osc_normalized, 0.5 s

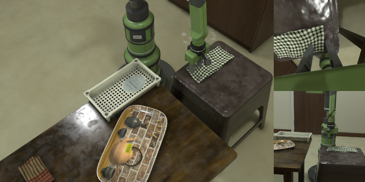R 397 15 520, 0 1 -100, 3 -100 -1, 38. Camera 1000 -684 1648, -50 30 -81, 62 78 -9

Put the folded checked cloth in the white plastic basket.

[0.003, -0.011, -0.259, 0.049, -0.004, -0.111, 0.27]
